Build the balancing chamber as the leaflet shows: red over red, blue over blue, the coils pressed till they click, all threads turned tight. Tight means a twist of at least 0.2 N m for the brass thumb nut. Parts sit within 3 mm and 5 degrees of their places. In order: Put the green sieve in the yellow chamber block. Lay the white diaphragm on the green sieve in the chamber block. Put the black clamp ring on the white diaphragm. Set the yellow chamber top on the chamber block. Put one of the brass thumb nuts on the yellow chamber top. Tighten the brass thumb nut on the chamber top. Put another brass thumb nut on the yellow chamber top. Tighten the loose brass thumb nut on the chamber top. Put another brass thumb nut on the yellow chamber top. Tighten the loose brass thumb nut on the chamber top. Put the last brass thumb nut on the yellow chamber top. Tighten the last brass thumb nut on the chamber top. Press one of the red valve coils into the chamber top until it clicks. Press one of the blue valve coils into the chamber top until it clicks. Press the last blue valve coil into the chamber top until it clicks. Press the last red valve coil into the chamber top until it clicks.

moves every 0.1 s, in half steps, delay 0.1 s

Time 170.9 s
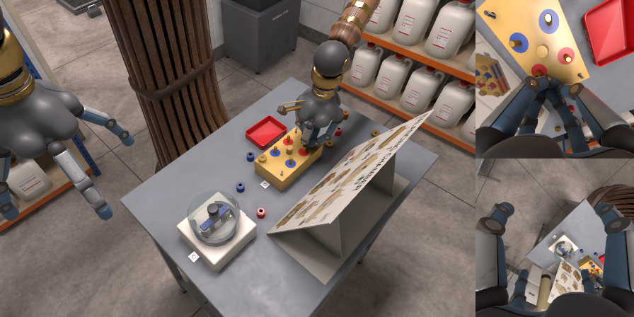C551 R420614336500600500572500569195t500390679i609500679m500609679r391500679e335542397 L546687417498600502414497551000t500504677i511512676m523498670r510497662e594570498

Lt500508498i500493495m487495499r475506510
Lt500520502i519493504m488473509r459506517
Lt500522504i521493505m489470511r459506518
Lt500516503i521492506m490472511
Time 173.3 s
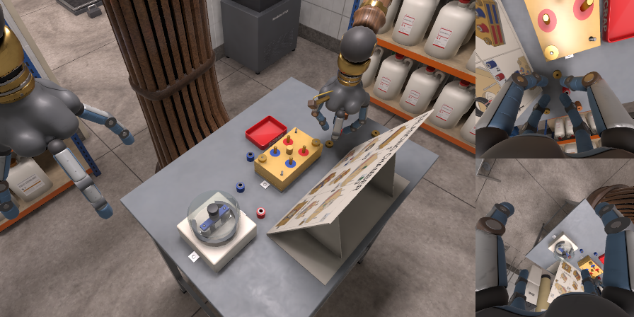C551 R420613336500600500572500569195t500390679i609500679m500609679r391500679e335542397 L565686425500600502404500528038t500528679i529498679m498470680r472500679e601567510

L503548505499488498500
L501528504499492498500
hold
L499500504
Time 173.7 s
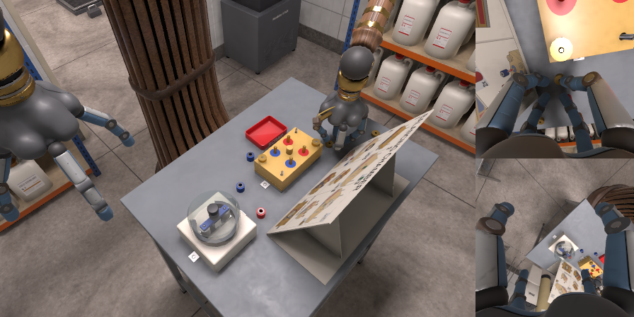C551 R421614335500600500572500569195t500390679i609500679m500609679r391500679e335542397 L567697426501600502402501518036t500528679i528500679m500472679r472500679e600574509

hold
hold
hold
hold
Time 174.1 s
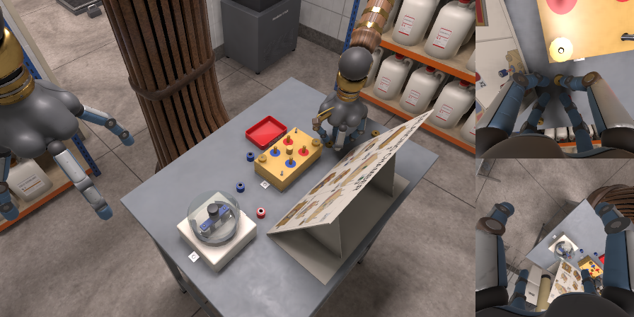C551 R421614336500600500572500569195t500390679i609500679m500609679r391500679e335542397 L567697426502600501402501517036t500528679i528500679m500472679r473500679e600574509

hold
hold
L499498502
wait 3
L491502504499502502500
L482504505499504502500
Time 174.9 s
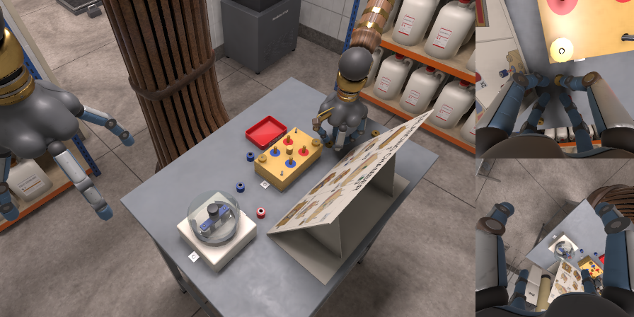C551 R421614336500600500572500569195t500390679i609500679m500609679r391500679e335542397 L567698426501600501402501518036t500528679i528500679m500472679r473500679e600574508

L482508505498506501500
L484512504
L491514504499502502500
L497514503
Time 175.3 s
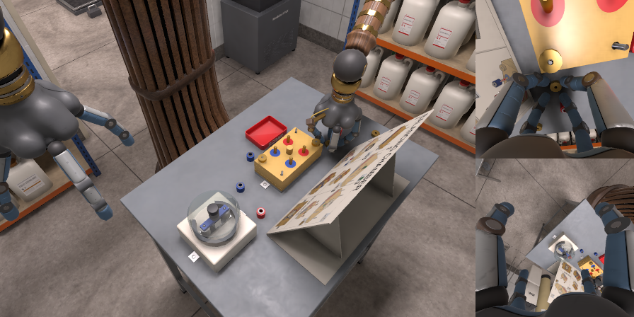C551 R421614336500600500572500569195t500390679i609500679m500609679r391500679e335542397 L563700426500600500402500521036t500528679i528500679m500472679r473500679e600576508

L501512504
L501506504
hold
hold
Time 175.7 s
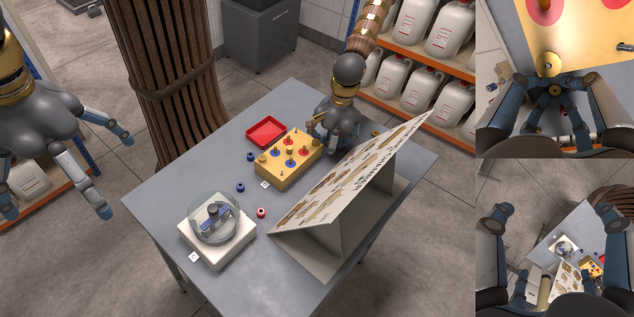C551 R421614336500600500572500569195t500390679i609500679m500609679r391500679e335542397 L563702426500600501402500521036t500528679i528500679m500472679r473500679e600577508

Lt500497500i497500500m500504499r502500500
Lt500495500i495500500m500506499r504500500
Lt500495500m500505500r505500500
Lt500495500i495500500m500504500r505500500
Lt500495500i495500500m500504500r505500500
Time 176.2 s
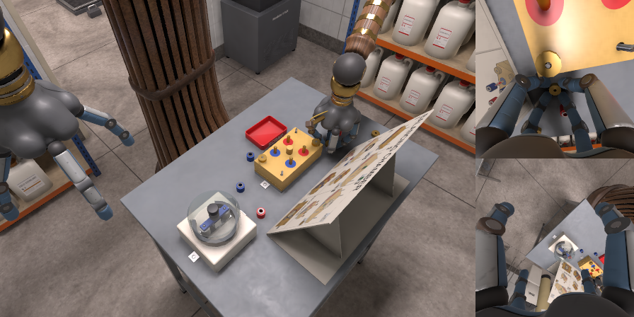C551 R421614336500600500572500569195t500390679i609500679m500609679r391500679e335542397 L563702426500600500402500521026t500523679i524500679m500477679r476500679e600577508

Lt500495500i495500500m500505500r505500500
Lt500499500i495500500m500501500r505500500
Lt500498499i498500499m500503499r502500499
L499500502t500495497i493500496m500507496r507500496
Lt500492496i489500494m500512494r511500494
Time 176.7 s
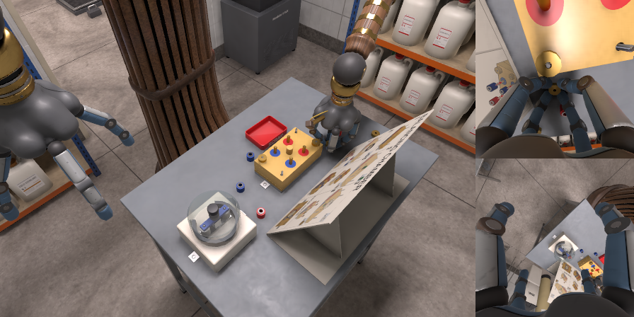C551 R421614336500600500572500569195t500390679i609500679m500609679r391500679e335542397 L563702426500600500402500521022t500520680i520500680m500479680r479500680e600577508

Lt500491495i488500493m500513493r512500493
Lm500512494
hold
Li489501494
